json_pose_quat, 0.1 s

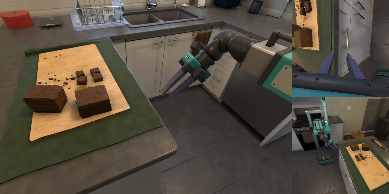R 648 218 193, 12 63 -76, -13 -75 -65, 42. Camera 265 495 601, 66 -30 -68, -40 -92 2
{"arm": {"position": [0.648, 0.218, 0.193], "rotation": [0.343, -0.935, 0.084, -0.035], "gripper": 0.042}}

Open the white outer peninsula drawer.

{"arm": {"position": [0.671, 0.213, 0.145], "rotation": [0.400, -0.912, 0.071, -0.056]}}
